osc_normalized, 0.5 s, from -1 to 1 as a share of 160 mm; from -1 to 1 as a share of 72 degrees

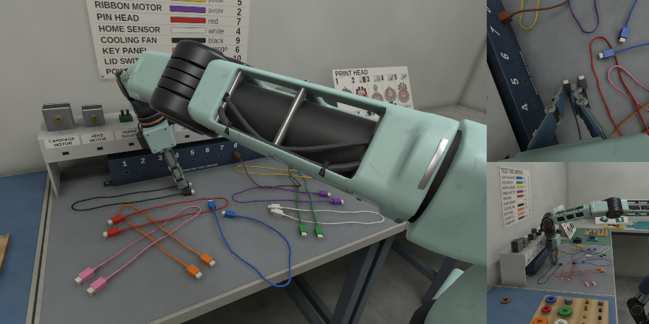R 695 -52 827, -10 -28 -95, -93 36 0, 15. Base. Camera 86 258 1263, 66 -58 -49, -63 -77 6

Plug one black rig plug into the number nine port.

[-0.033, -0.101, 0.340, 0.000, -0.001, 0.191, 1.00, 0.000, 0.000, 0.000]
